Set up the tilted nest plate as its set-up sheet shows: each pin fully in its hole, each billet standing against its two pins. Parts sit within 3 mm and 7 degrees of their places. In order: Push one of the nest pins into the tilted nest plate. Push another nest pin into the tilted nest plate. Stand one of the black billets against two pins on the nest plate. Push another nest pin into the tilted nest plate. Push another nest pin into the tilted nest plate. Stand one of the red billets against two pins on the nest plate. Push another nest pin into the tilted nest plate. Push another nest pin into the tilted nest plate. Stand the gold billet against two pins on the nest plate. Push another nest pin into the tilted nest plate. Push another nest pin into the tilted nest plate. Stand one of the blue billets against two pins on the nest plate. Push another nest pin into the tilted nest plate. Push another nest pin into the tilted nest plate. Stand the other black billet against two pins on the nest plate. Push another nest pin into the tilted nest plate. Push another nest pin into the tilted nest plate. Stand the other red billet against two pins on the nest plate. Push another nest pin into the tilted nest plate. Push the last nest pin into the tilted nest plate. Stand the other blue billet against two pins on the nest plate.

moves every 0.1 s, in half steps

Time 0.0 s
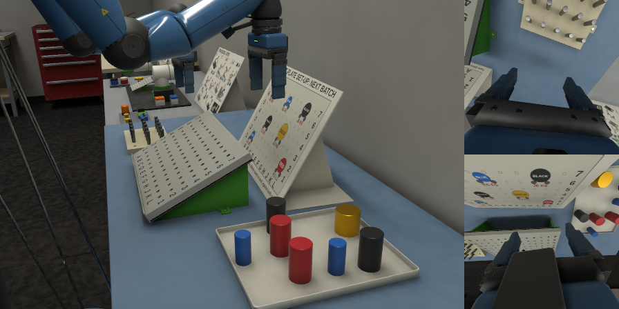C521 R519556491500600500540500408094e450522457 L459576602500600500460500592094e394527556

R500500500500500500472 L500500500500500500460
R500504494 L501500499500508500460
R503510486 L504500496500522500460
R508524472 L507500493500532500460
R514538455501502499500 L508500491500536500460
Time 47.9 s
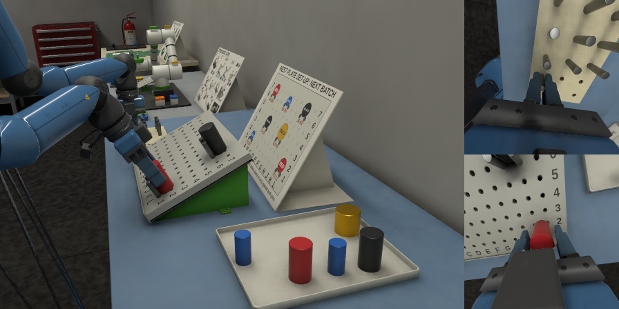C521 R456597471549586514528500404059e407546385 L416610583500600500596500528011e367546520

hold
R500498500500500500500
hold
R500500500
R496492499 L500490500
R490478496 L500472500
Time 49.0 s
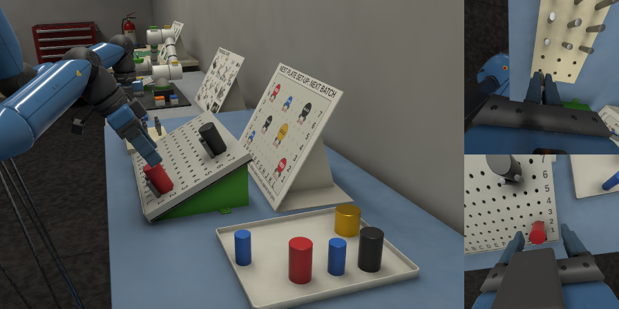C521 R458581466549586514528500404076e405545383 L419594574502600501596498528011e365548515

R589486464497500506500 L535480408501500490500
R596502468499500504500 L536486406501500487500
R599512471499500504500 L539488406503500486500
R597518473497500506500 L540488408503500486500
R597520473496502507500 L539488406503500483500
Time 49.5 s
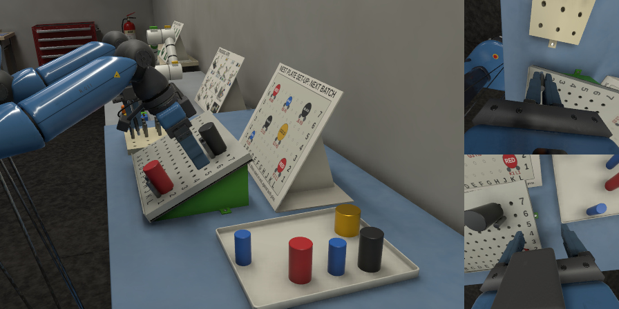C521 R483581457543589513528500404076e399548399 L429590549513599505595486528011e356550503

R599520474497502509500 L542486406504500482500
R599518477499500507500 L543486405504500482500
R599516480497500506500 L542488406503500483500
R600516481496500507500 L540488408503502483500
R600514481497500509500 L543486408503502483500
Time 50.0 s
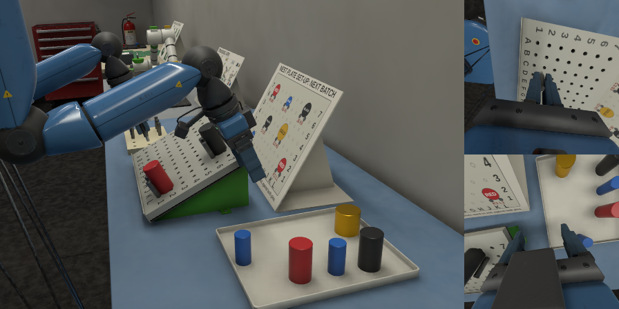C521 R513587449535593510528500404076e423550415 L441586520530595509591469526011e347550499

R600512481497500509500 L543486408504500484500
R600510484497500506500 L545488406503500486500
R600510484499502504500 L545488406501500487500
R600512484499502504500 L543494413500500492500
R600512484499500504500 L542504423500502494500
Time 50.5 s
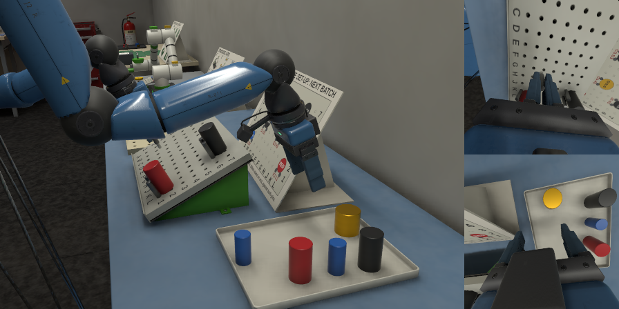C521 R538590445530595509528500404076e444545420 L451583498539591512587459526011e351550499

R593518485 L536512446
R582528488499500501500 L525518474
R557532491 L511516491500500500500
R528528497
R507518501 L499500501
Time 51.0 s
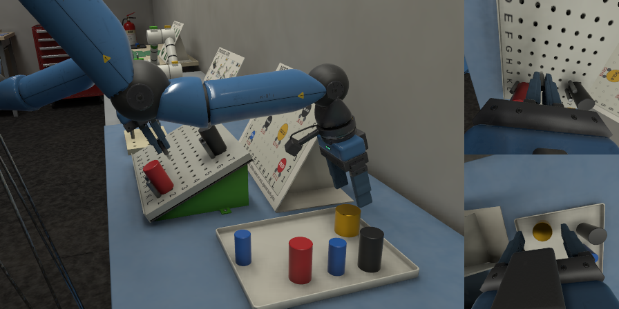C521 R557597441528596508528500404076e462536421 L457587490540591512587458525011e356550498

R499506501
hold
hold
hold
hold
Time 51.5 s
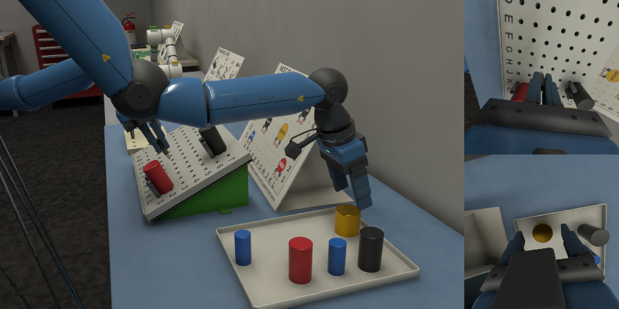C521 R557598442528596508528500404076e462536421 L457587490540591512587458525011e356550498

R500502500 L500502500
R497520500 L507514501
R494540500 L513526504
R496550501 L516530504
R500552500 L513526504
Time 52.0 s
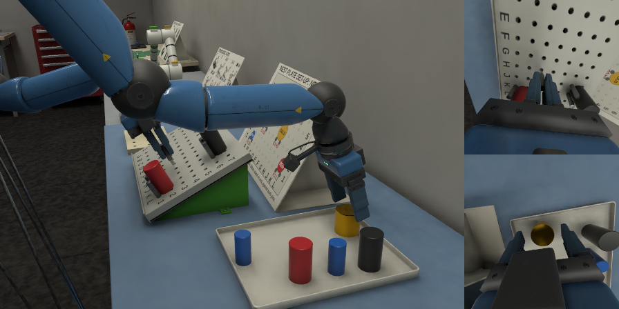C521 R556606442528596508528500404076e462536422 L459592491540591512587458525011e357550498

R500542500 L509520503
R499528499 L507518501
L508516500
R499502499 L507516501
hold
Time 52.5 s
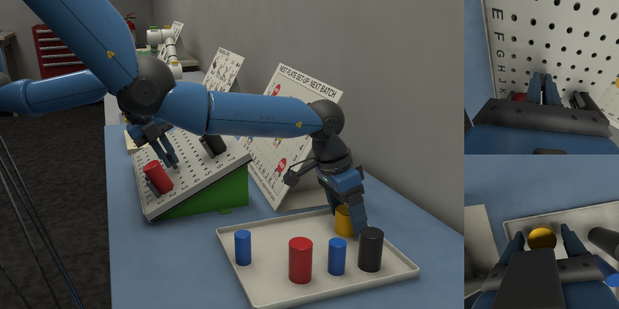C521 R556612442528596508528500404076e464535422 L461597492540591512587458525011e359550498

R500500500 L503504500
hold
hold
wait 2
R503502500
R506502500
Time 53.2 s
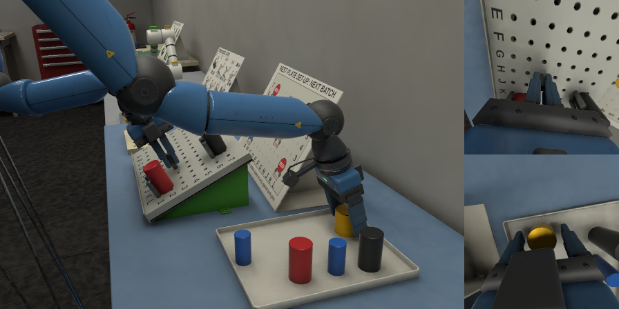C521 R556612442528596508528500404076e464535422 L461597492541591512587458525011e359550498

hold
hold
hold
L500500500
R500502500
hold
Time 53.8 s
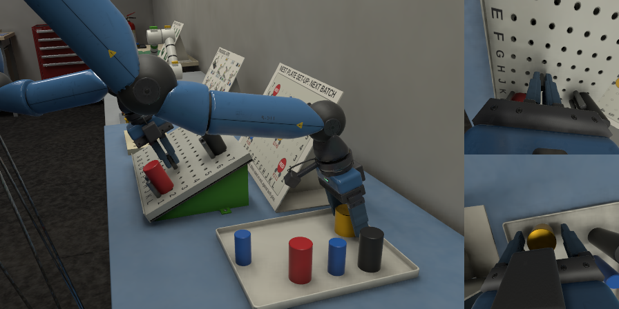C521 R557613442528596508528500404076e465534422 L461597492540591512587458525011e359550498

hold
hold
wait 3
R500500500500500500460 L500500500500500500516
R500498500500500500460
R500498500500500500460
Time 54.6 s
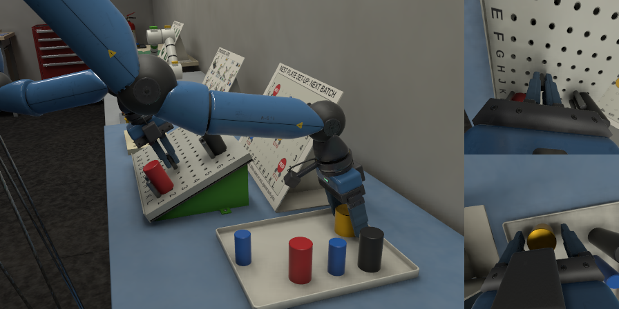C521 R557613442528596508528500404076e465534422 L461597492540591512587458525018e359550498

hold
R500500500500500500460
R500500500500500500460
R500498500500500500490 L499496499
R500488500500500500490 L494486497
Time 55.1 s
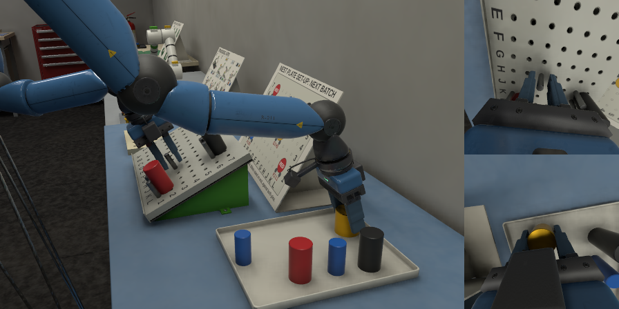C521 R557613442528596508528500404050e465534422 L461597492540591512587458525027e359550498

R499472501500500500490 L487474501
R499456501 L477462517
R499446499 L468460538499500501500
R499450499 L466476568499500504500
R499462501 L471494592499500507500
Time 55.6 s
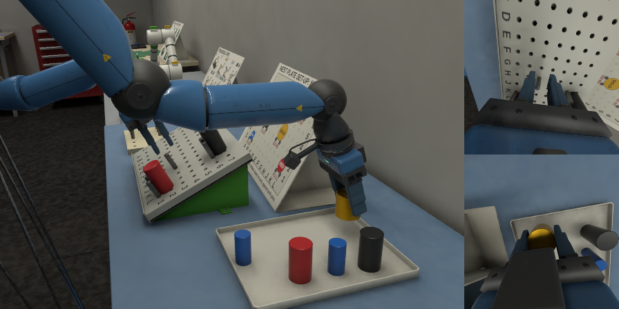C521 R557602441528596508528500404050e462536422 L455588500539591511588459525027e354550499

R501480501 L474506601497500509500
L477510601499498510500
L477512601499498513500
L477512601497500514500
L477512601496500516500
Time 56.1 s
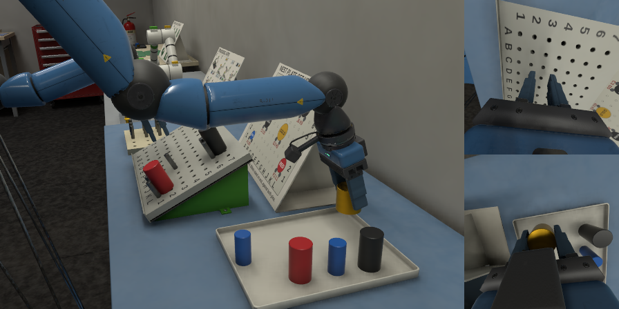C521 R557600442528596508528500404050e462536422 L449591528529595508591469527027e356550501

L477510601496500516500
L475508602497500517500
L477508603497500517500
L478508602497500517500
L479506601496500516500
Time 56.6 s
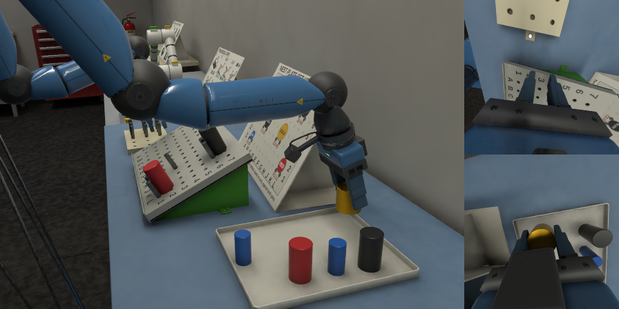C521 R557600442528596508528500404050e462536422 L443594556515599504595485527027e368548511

L478506602497498514500
L478504602497498514500
L479504601499500513500
L481506602499500510500
L482512601499500507500
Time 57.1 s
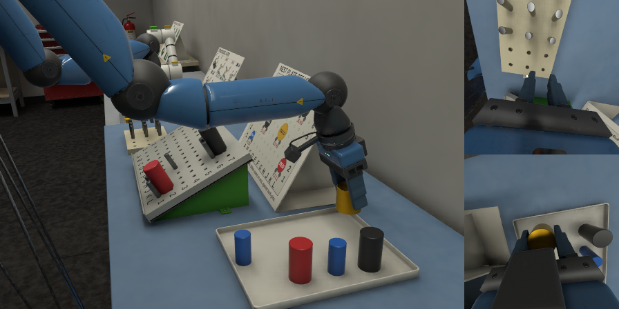C521 R557600442528596508528500404050e462536422 L437596584503600500596497528027e379541528

L484524591500500506500
L489546559
L495560528
L497550509
L500532500
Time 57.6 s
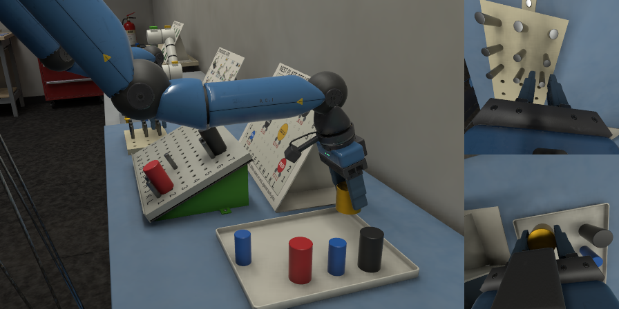C521 R557600442528596508528500404050e462536422 L435608599500600499596500528027e384534539

L500516497
hold
hold
hold
hold
R497496500
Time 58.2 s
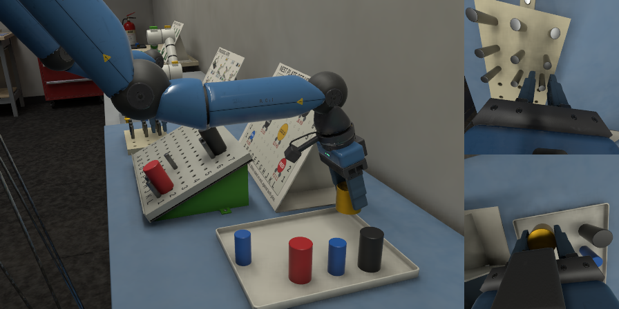C521 R557600442528596508528500404050e462536422 L435610599500600500596500528027e384534539

R496496499
hold
hold
L500500500500500500473
hold
hold
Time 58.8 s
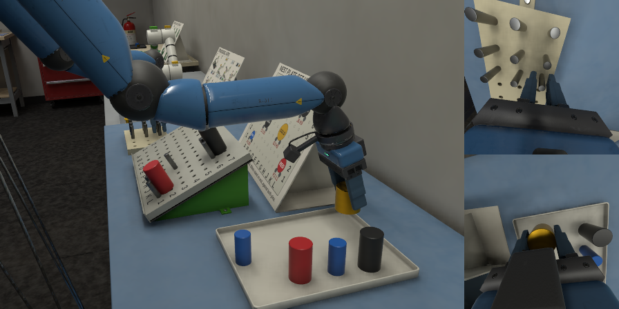C521 R556600442528596508528500404050e461536421 L435610599500600500596500528015e384534539

hold
hold
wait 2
R492494500 L499488499
R479492496 L499470499
R456490493 L500448494
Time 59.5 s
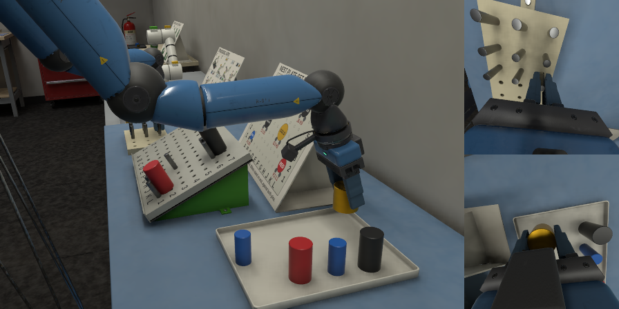C521 R555599441528596508528500404050e459538421 L435607599500600500596500528011e384534538

R432486489500500497500 L500430486
R414482485501500496500 L503428463500500497500
R402480485503500494500 L504440431501500496500
R398478489503500494500 L507456408501500493500
R397478494503500491500 L509468400500500492500
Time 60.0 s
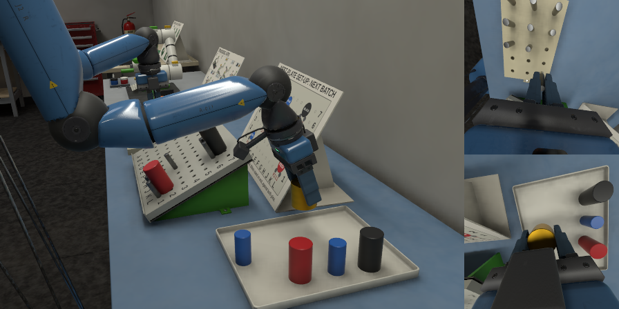C521 R531594439532594509528500404050e434548416 L436590585504600502596496528011e378541527

R398478501503500489500 L511476398501500490500
R400478508503500489500 L512480397504500487500
R401478515504500487500 L515482397504500484500
R403476522504500487500 L516484398503500483500
R404474532504500487500 L518486397503500483500
